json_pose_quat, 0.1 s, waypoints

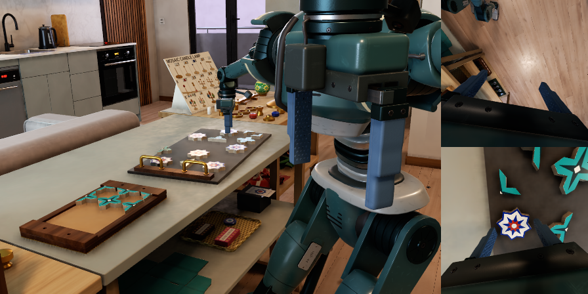R -51 -799 39, -1 0 -100, 47 88 0, 78. L 358 472 339, 0 0 -100, 0 100 0, 110. Base. Camera 589 792 479, -34 -89 -29, -93 36 -3
{"right": {"position": [-0.051, -0.799, 0.039], "rotation": [0.005, -0.243, -0.970, 0.000], "gripper": 0.078}, "left": {"position": [0.358, 0.472, 0.339], "rotation": [0.000, 0.000, -1.000, 0.000], "gripper": 0.110}, "base": [0.000, 0.000, 0.000]}

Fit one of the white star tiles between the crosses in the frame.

{"right": {"position": [-0.052, -0.800, 0.028]}}
